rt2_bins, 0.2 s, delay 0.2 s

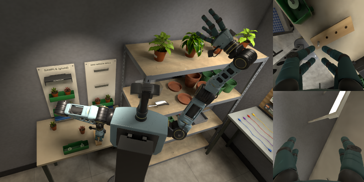R 167 -193 1157, 53 78 33, -65 13 75, 112, tips 19 -66 131, 19 66 131, -19 66 131, -19 -66 131. L 205 303 87, 0 0 -100, 100 -4 0, 16, tips 18 16 131, 19 -16 131, -19 -16 131, -19 16 131. Base. Camera -650 2 1421, 75 5 -66, 16 -98 11

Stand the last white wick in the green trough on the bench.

0 128 128 128 128 128 128 0 128 128 128 128 128 128 128 128 128 128 128 128 128 128 122 128 128 128 238 128 125 128 128 132 128 128 131 128 128 125 128 128 128 128
